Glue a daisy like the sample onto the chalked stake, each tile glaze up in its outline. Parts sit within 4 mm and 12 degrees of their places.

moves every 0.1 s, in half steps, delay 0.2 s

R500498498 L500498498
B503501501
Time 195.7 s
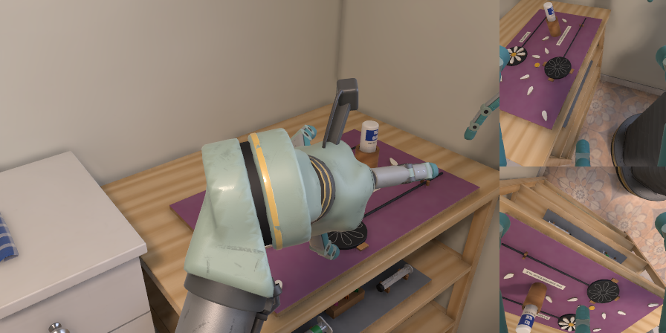C531 R617596428500600500422500438142t500418647i571541647m429541647e686554425 L528571360547548574587461470142t500582647i571459647m429459647e485594271

B512502503
L500498498 B523504505
B535506508
B544508510
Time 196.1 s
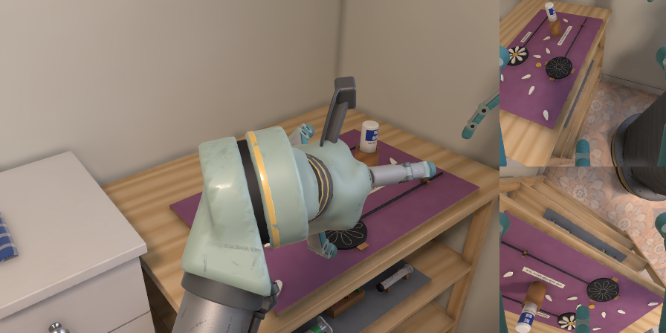C531 R615596429500600500422500437142t500418647i571541647m429541647e684554427 L526571360547548574587462470142t500582647i571459647m429459647e484594271

B550509512
B552510512
B552509512
B548509511
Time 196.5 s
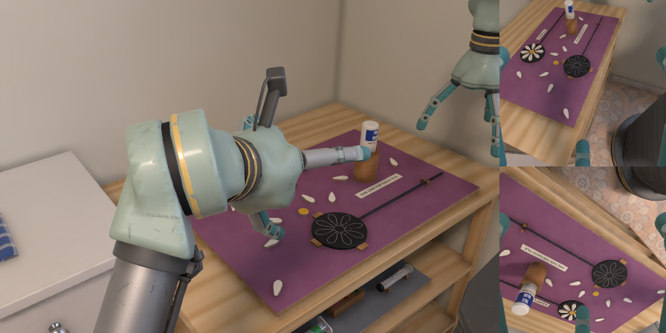C531 R596597443500600500424500435142t500418647i571541647m429541647e668554439 L509572371545548575588461473142t500582647i571459647m429459647e472594279

B541507509
B531506507
B520503505
hold
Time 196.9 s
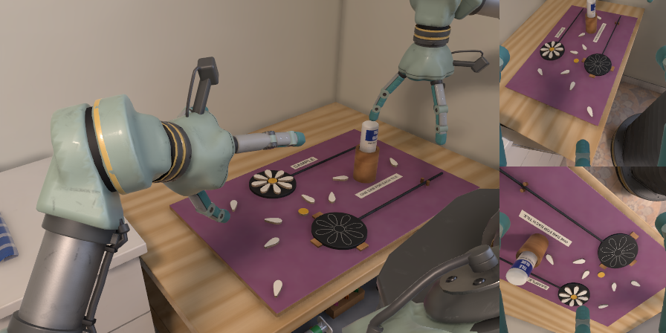C531 R578597454500600500426500433142t500418647i571541647m429541647e649554454 L493572380543548577589461475142t500582647i571459647m429459647e458594287

hold
hold
hold
hold
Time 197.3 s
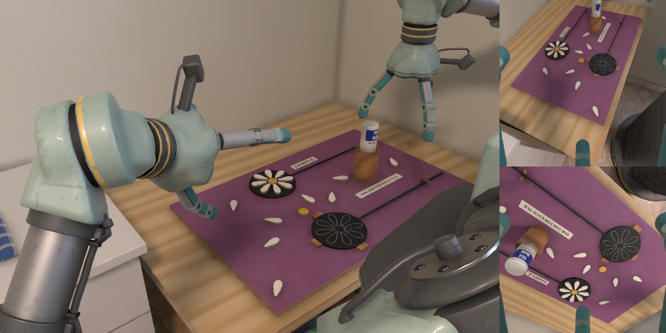C531 R575596455500600500426500432142t500418647i571541647m429541647e644554457 L491571381542548577589461476142t500582647i571459647m429459647e454594289

hold
R498498500
hold
hold
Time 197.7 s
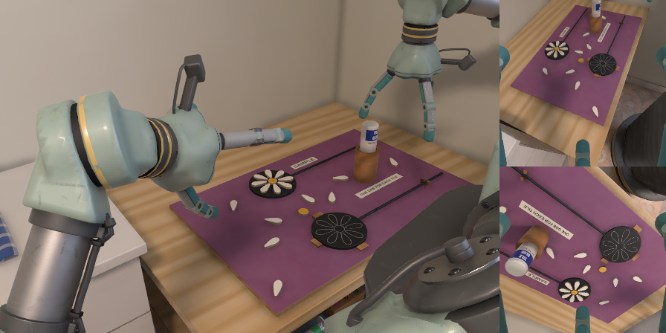C531 R575597456500600500426500432142t500418647i571541647m429541647e643554457 L490572382542548577589461476142t500582647i571459647m429459647e454594289

hold
hold
hold
hold
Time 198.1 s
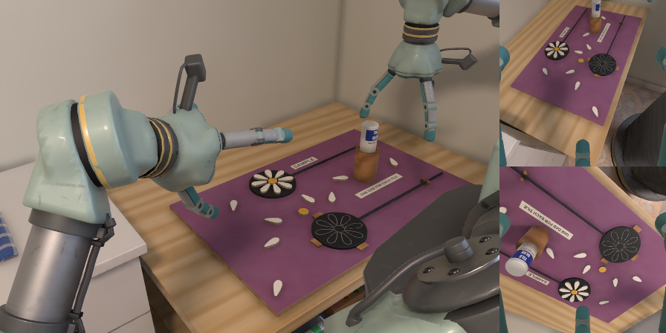C531 R575596456500600500426500432142t500418647i571541647m429541647e644554457 L491571381542548577589461476142t500582647i571459647m429459647e454594289

R500502498 L500502498
R502512496e496516502 L502512496e500516502
R502528496e496532502 L502528496e500532502
R502546498e498550502 L502546498e500550502
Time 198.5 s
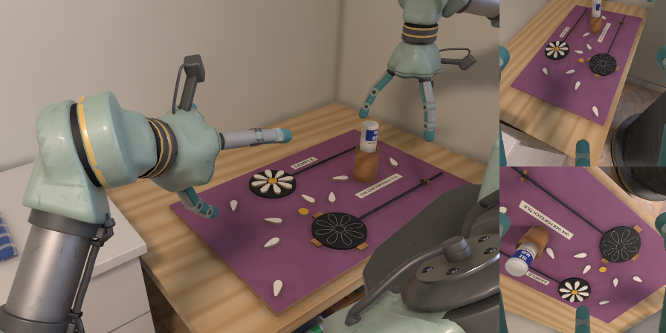C531 R575597456500600500426500432142t500418647i571541647m429541647e644554457 L491572381542548577589461476142t500582647i571459647m429459647e454594289

R502560498e498560502 L500562498e502560498
R500566500e498564502 L500568498e504566496
R500564498e498562502 L500564498e502564498
R500558498e496560502 L502556498e500560502
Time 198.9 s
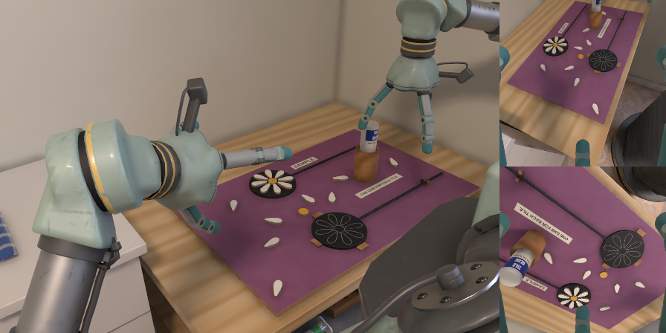C531 R575604456500600500426500432142t500418647i571541647m429541647e644560457 L491579381542548577589461476142t500582647i571459647m429459647e454600289

R502556496e496560502 L502556498e500558502
R502554498e496558502 L502554498e500556502
R502552498e496556502 L502552498e500556502
R500550498e496554502 L500550498e500554504
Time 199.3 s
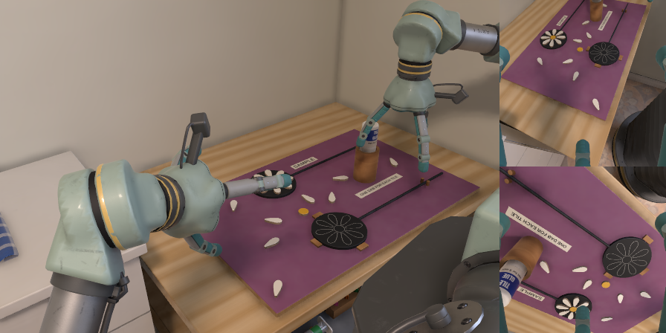C531 R575614456500600500426500432142t500418647i571541647m429541647e644569457 L491589381542548577589461476142t500582647i571459647m429459647e455610288

R500550498e496554502 L500550498e500554504
R500550498e496554502 L500550498e500554504
R502542498e496550502 L502542498e497550506
R502528498e496538502 L502528498e495536508
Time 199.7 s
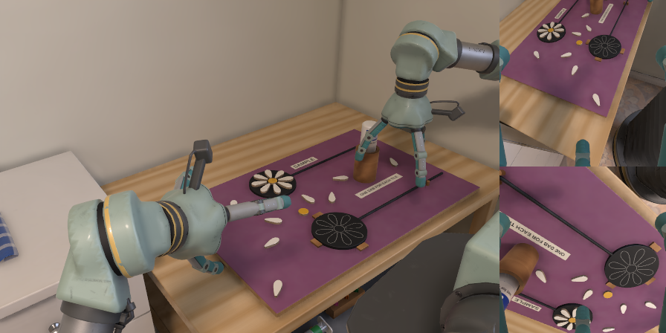C531 R575622456500600500426500432142t500418647i571541647m429541647e644578457 L491597381542548577589461476142t500582647i571459647m429459647e455619288

Le495520508
hold
hold
hold
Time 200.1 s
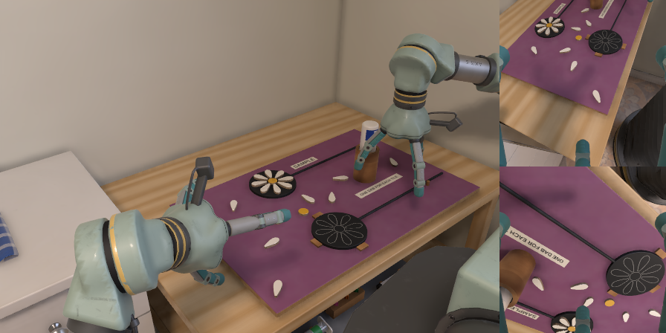C531 R575627456500600500426500432142t500418647i571541647m429541647e644585457 L491602381542548577589461476142t500582647i571459647m429459647e454625289

R500498500t500501500i499500500m501500500
R499490512504500502500t500509500i492496500m508496500
R496476526508498503500t500512500i490494500m510494500
R494452542517494508500t500511500i491494500m509494500
R495428556529490511500t500508499i491495499m509495499
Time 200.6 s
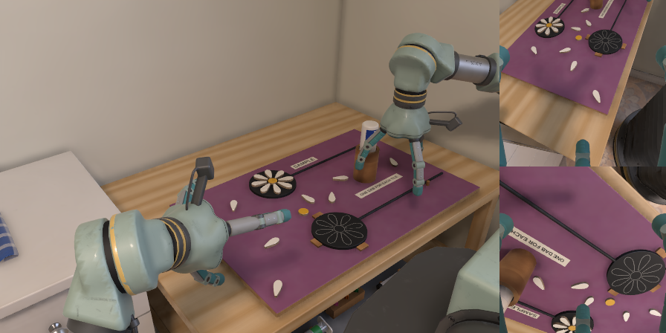C531 R575627457500600500426500432136t500424647i566538647m434538647e644585457 L491602381542548577589461476142t500582647i571459647m429459647e454625289

R494404570545484516500t500506500i491495500m509495500
R493392580557482519500t500505500i491495500m509495500
R488400587560480520500t500506500i490494500m510494500
R486422587559482517500t500507500i490494500m510494500
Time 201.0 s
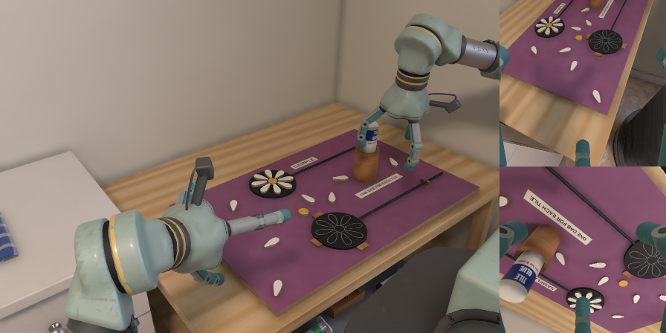C531 R574616466493598516430507429111t500435647i554531647m446531647e645580457 L491602381542548577589461476142t500582647i571459647m429459647e454625289

R485462575545486512500t500508500i490494500m510494500
R487494557530492507500t500508500i490494500m510494500
R491510533516496503500t500508500i490494500m510494500
Rt500508500i496497500m504497500
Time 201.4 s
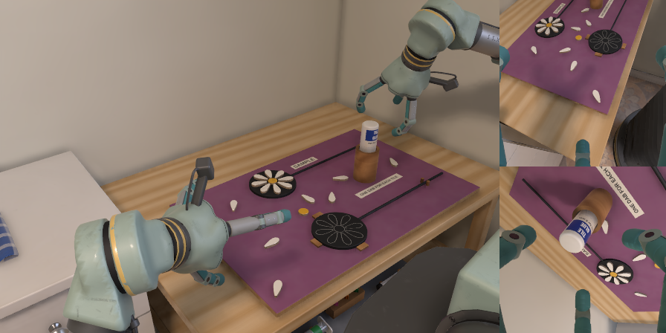C531 R571605480482589542436522427087t500444647i542525647m458525647e648576455 L491602381542548577589461476142t500582647i571459647m429459647e454625289

Rt500508500i496498500m504498500
Rt500511500
Rt500508499i487493497m513493497
Rt500502500i499499500m501499500
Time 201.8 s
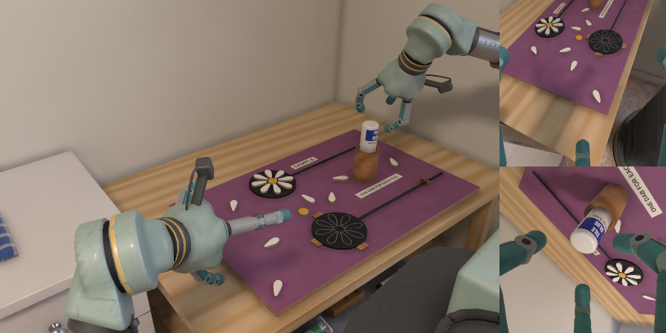C531 R570606484481587546436525427070t500454647i536520647m464520647e648578455 L491602381542548577589461476142t500582647i571459647m429459647e454625289

Rt500506499i494496499m506496499
Rt500502500i505503501m495503501
Rt500501500
R502496496
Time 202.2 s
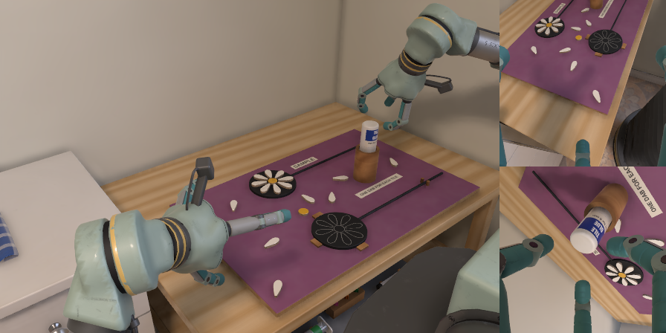C531 R570606483481587546436525427055t500461646i530517646m470517646e648578455 L491602381542548577589461476142t500582647i571459647m429459647e454625289

hold
hold
hold
hold
R496508504
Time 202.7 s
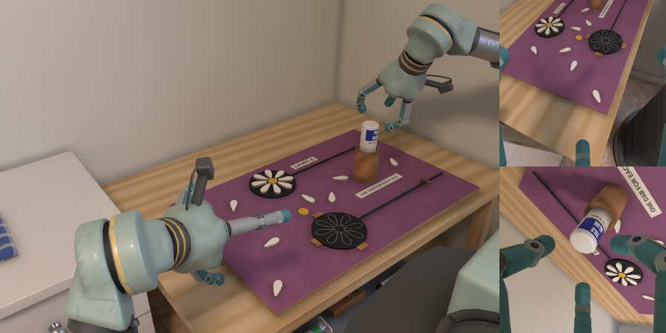C531 R571606483481587546436525427062t500461646i534519647m466519647e648578455 L491602381542548577589461476142t500582647i571459647m429459647e454625289

R493522513
R488548523
R486566527
R488568523
R490558517
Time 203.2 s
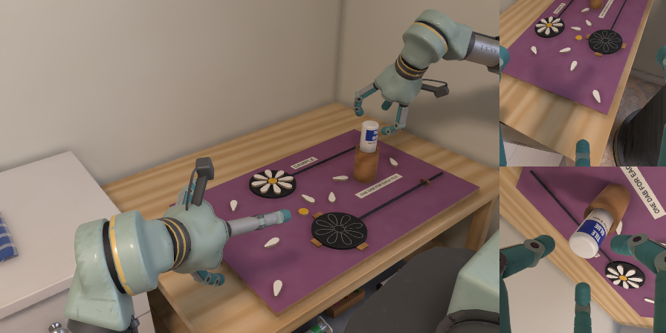C531 R569611486481587546436525427062t500461646i534520647m466520647e648579456 L491602381542548577589461476142t500582647i571459647m429459647e454625289

R495542510
R498530504
R500518500
R500510498500498500500
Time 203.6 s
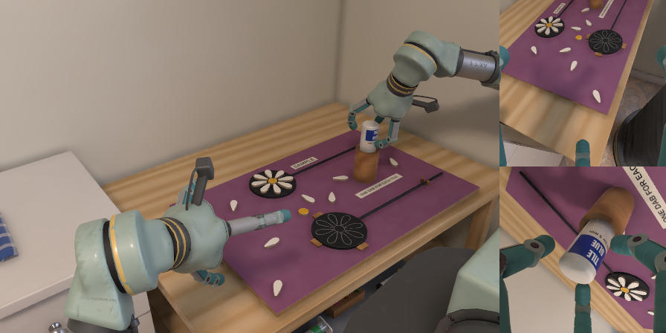C531 R568620489481587546436525427062t500461646i534520647m466520647e647584456 L491602381542548577589461476142t500582647i571459647m429459647e454625289

hold
hold
hold
Rt500504500i496498500m504498500
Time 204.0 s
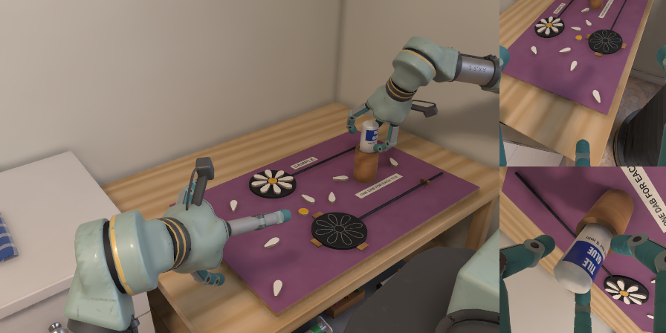C531 R568622489481587546437525427062t500461646i534520647m466520647e648586456 L491602381542548577589461476142t500582647i571459647m429459647e454625289

hold
R502496498t500504500i496497500m504497500
Rt500504500i496497500m504497500
Rt500504500i496497500m504497500
Rt500504500i496498500m504498500
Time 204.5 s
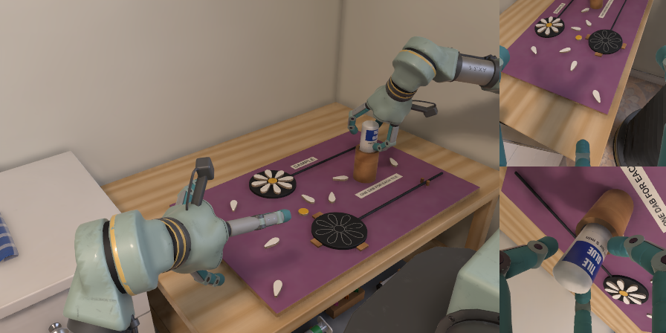C531 R568622489481587546437525427055t500464646i531518647m469518647e648586456 L491602381542548577589461476142t500582647i571459647m429459647e454625289

Rt500504500i496498500m504498500
Rt500504500i496498500m504498500
Rt500504500i496498500m504498500
Rt500504500i496498500m504498500
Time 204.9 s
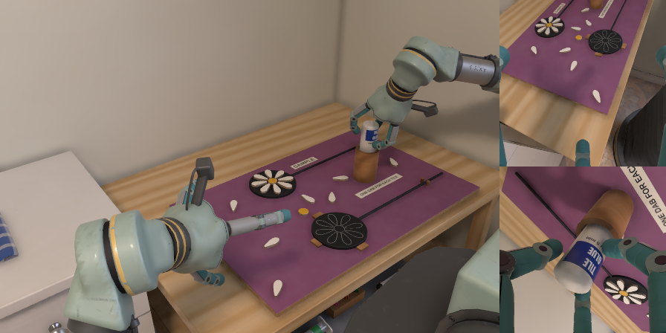C531 R568622489481587546437525427044t500470646i526515647m474515647e648586456 L491602381542548577589461476142t500582647i571459647m429459647e454625289

Rt500502500i499500500m501500500
Rt500502499i496498498m504498498
Rt500506498i491495496m509495496
Rt500508497i488493495m512493495
R500494498
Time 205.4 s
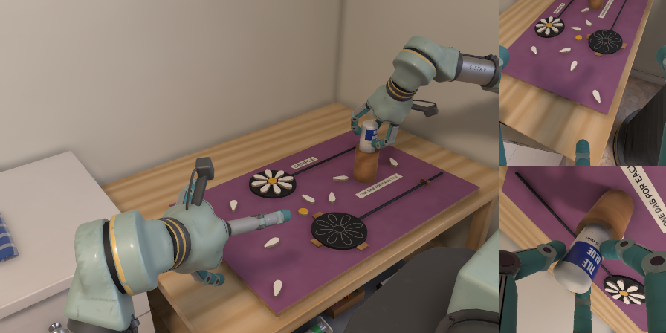C531 R568622489481587546437525427039t500473647i524514647m476514647e648586456 L491602381542548577589461476142t500582647i571459647m429459647e454625289

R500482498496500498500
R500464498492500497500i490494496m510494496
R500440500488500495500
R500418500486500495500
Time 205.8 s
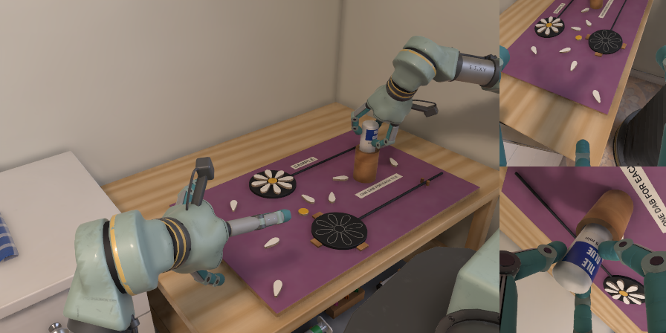C531 R568622489481587546437525427036t500474646i522513646m478513646e648586456 L491602381542548577589461476142t500582647i571459647m429459647e454625289

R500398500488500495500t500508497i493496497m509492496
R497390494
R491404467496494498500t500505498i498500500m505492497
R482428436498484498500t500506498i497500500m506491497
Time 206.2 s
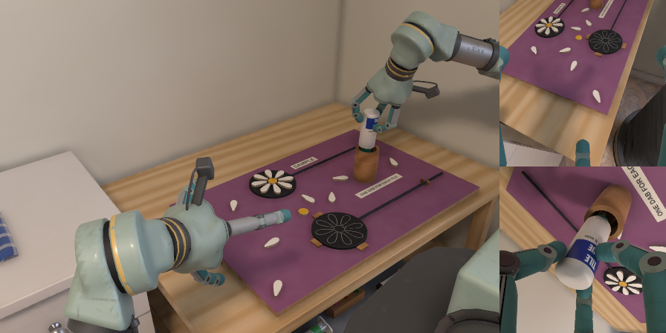C531 R568612489483590540438521425034t500474646i519510645m479514646e644580457 L491602381542548577589461476142t500582647i571459647m429459647e454625289

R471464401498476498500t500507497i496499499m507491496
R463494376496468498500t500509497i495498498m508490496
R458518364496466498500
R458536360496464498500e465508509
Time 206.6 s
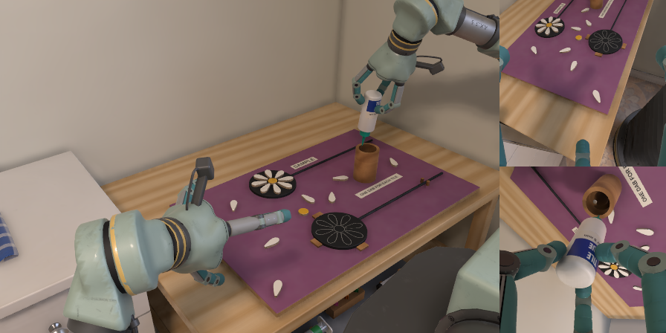C531 R565599482482591537442521421034t500473646i519511645m478513646e641572457 L491602381542548577589461476142t500582647i571459647m429459647e454625289

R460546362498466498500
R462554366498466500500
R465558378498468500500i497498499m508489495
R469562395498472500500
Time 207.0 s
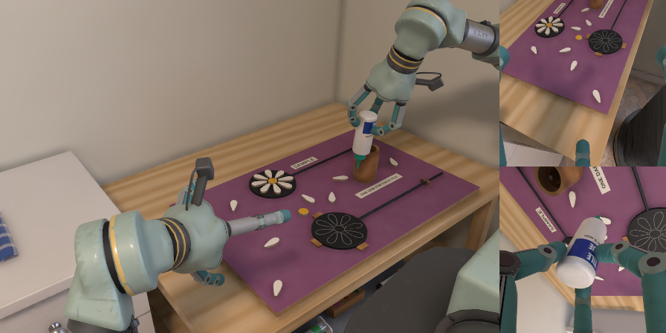C531 R558604461477592532458520411033t500474646i519511645m478513646e636573458 L491603381542548577589461476142t500582647i571459647m429459647e454625289

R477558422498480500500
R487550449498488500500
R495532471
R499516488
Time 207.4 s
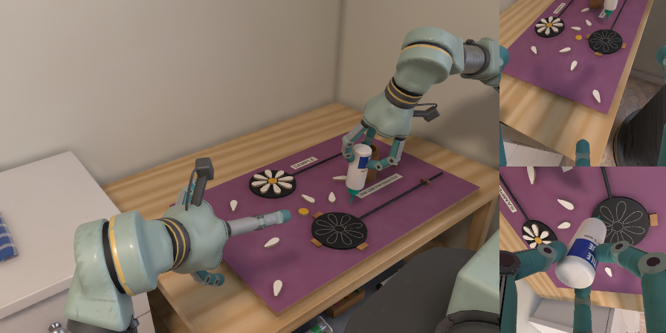C531 R553612445473592528471520406033t500473646i519511645m478513646e628577460 L491602381542548577589461476142t500582647i571459647m429459647e454625289

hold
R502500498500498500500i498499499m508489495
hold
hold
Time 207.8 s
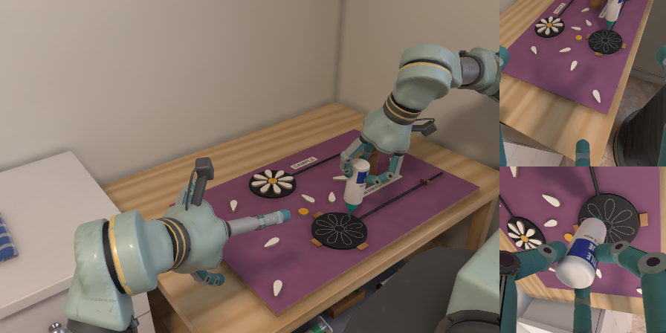C531 R552618440472592526475519405033t500473646i519511645m478512646e626580460 L491602381542548577589461476142t500582647i571459647m429459647e454625289

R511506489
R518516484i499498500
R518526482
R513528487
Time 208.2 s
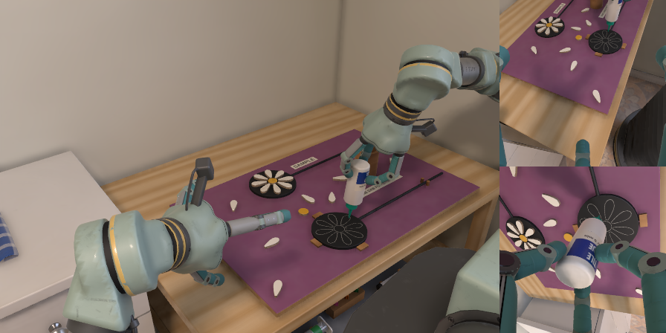C531 R552618440472592526476519405034t500473646i519511645m478512646e626580460 L491602381542548577589461476142t500582647i571459647m429459647e454625289

R507512495
R500492500
R486488521
R472490540
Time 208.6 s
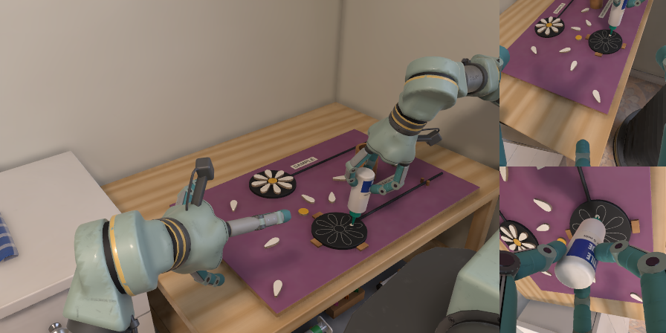C531 R554622438472592526476520405033t500473646i519510646m478512646e627582461 L491602381542548577589461476142t500582647i571459647m429459647e454625289

R472504538
R484512525
R495504508
R496490502
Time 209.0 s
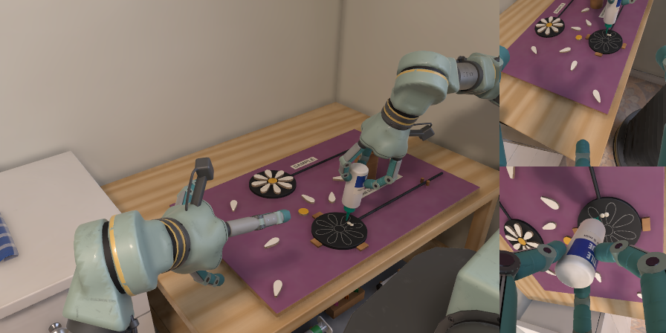C531 R551621442472593526476519405034t500473646i519510646m478512646e626582461 L491603381542548577589461476142t500582647i571459647m429459647e454625289

R476488504
R451490506
R453502506 L500498498
R470512501
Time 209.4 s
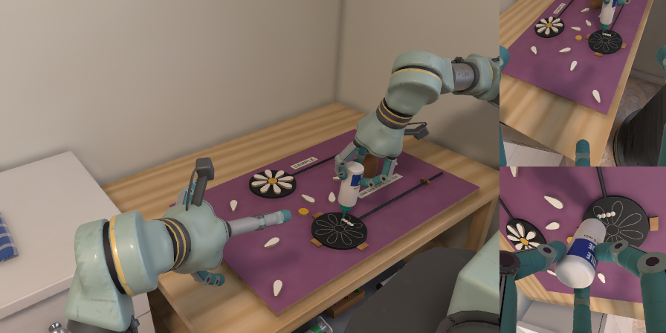C531 R549621443472592526476519405034t500473646i519510646m478512646e626582461 L491602381542548577589461476142t500582647i571459647m429459647e454625289

R490506499
R496490496
R482488482
R461490470
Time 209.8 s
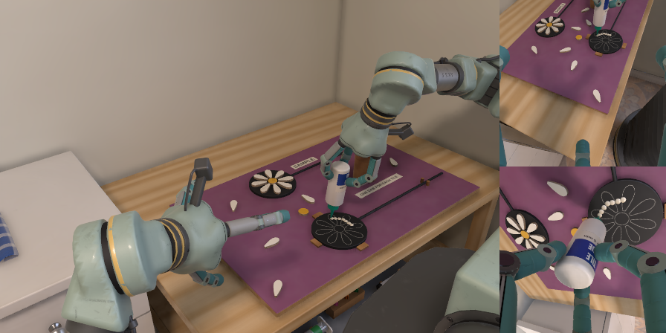C531 R543622444472592526476520405034t500473646i519510646m478512646e620582461 L490603381542548577589461476142t500582647i571459647m429459647e454625289

R461502470
R474512480
R493506489
R501490492
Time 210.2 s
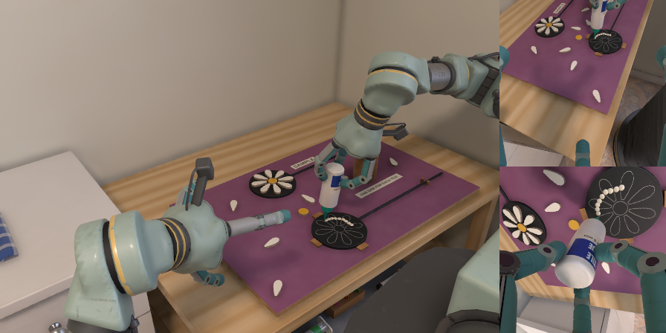C531 R539621441472592526476519405034t500473646i519510646m478512646e614581461 L491603381542548577589461476142t500582647i571459647m429459647e454625289

R501488472
R494490453
R494502451
R497512466
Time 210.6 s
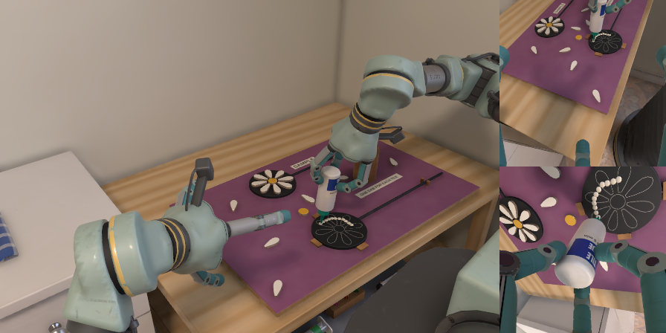C531 R538621440472592526476520405034t500473646i519510646m478512646e611581461 L491602381542548577589461476142t500582647i571459647m429459647e454625289

R501504484
R505490492
R518488478
R529490463
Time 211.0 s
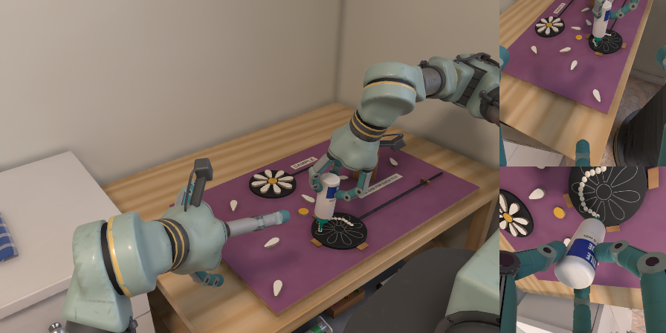C531 R536622433472592526475520405034t500473646i519510646m478512646e607581460 L490602381542548577589461476142t500582647i571459647m429459647e454625289

R530504461
R522512474
R511506487
R509490495
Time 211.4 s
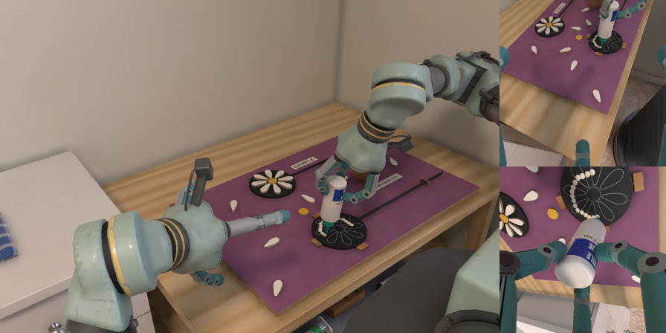C531 R539621429472592526476520405034t500473646i519510646m478512646e606580460 L490603381542548577589461476142t500582647i571459647m429459647e454625289

R529488495i500499499m508491496
R549490492
R551504493
R535512495
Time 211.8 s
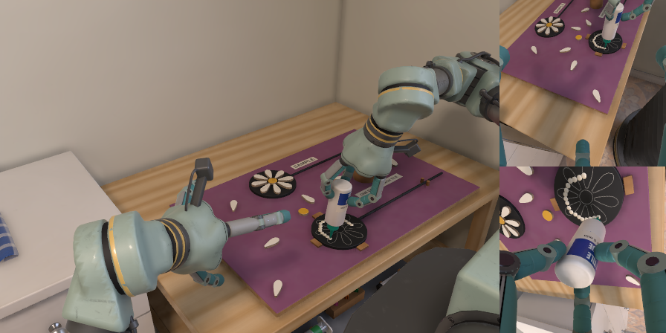C531 R541621428472592526476520405034t500473646i519510646m478512646e607580460 L491602381542548577589461476142t500582647i571459647m429459647e454625289

R516506497i499499500m509490495
R508490501
R523488514m508490496
R540490528
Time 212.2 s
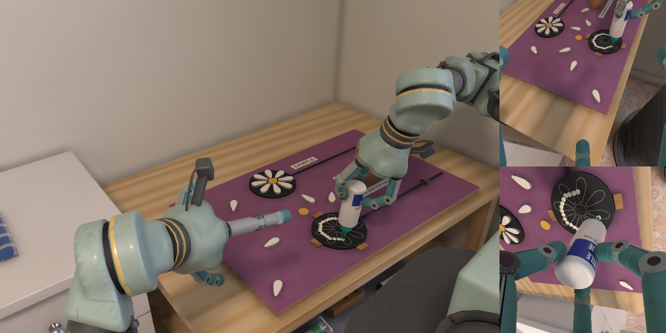C531 R547622427472592526475520405034t500473646i520510645m478512646e611581461 L491602381542548577589461476142t500582647i571459647m429459647e454625289

R542502528
R530514519
R513506507
R504490500
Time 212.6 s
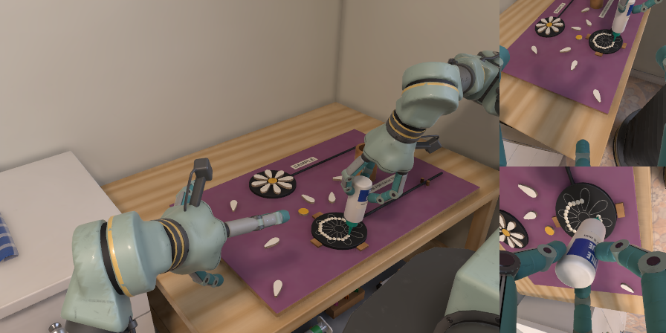C531 R551621430472592526476519405034t500473646i520510646m478512646e618581461 L490603381542548577589461476142t500582647i571459647m429459647e454625289

R500486498
hold
hold
hold
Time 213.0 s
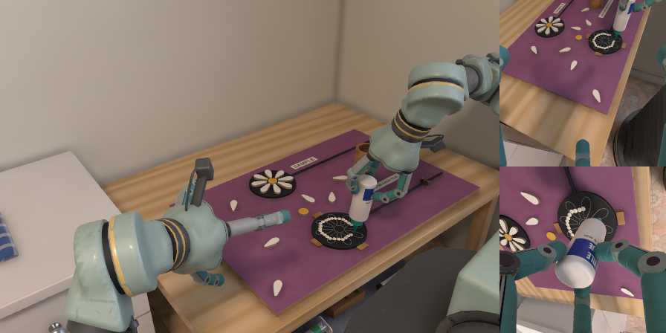C531 R553621431472592526476519405034t500473646i520510646m478512646e621581461 L490603381542548577589461476142t500582647i571459647m429459647e454625289

hold
hold
R506498525
R512498545
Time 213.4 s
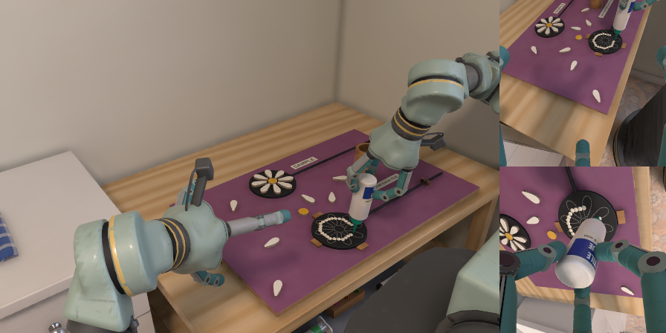C531 R553620431472592526476519405034t500473646i520510646m478512646e620581461 L491602381542548577589461476142t500582647i571459647m429459647e454625289

R514510547
R511518531
R505508512
R502490502
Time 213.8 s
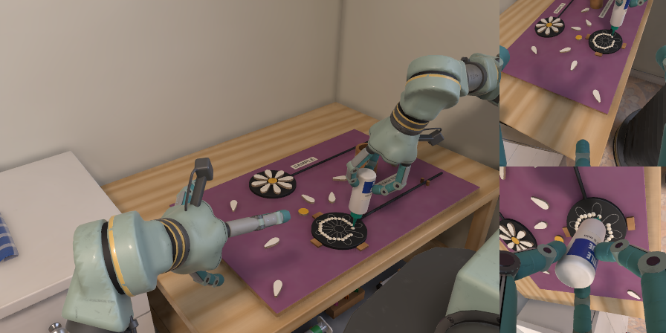C531 R554621436472592526476519405034t500473646i520510646m478512646e625582461 L490602381542548577589461476142t500582647i571459647m429459647e454625289

R502486498
hold
hold
R502494498
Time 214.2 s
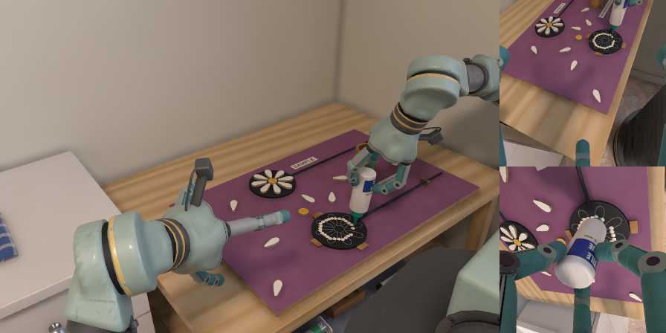C531 R554621437472592526476519405034t500473646i520510646m478512646e627582460 L491603381542548577589461476142t500582647i571459647m429459647e454625289

Ri498500499
hold
R501496494
R496496474
